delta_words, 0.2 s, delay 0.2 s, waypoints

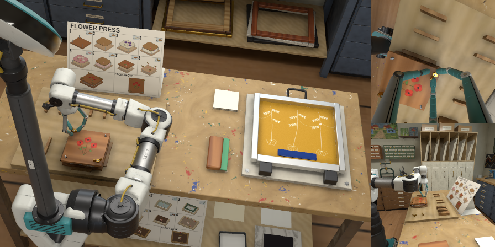R -363 1619 1230, 0 100 0, 28 0 96, 19, tips 0 -16 200, 14 8 200, -13 8 199. Base. Camera 1695, 4 78 62, 100 -6 0

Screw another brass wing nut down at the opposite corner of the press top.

R left 5 up 1 away 5 cw 61 close 4t500500500i498500499m502496499 B499500500
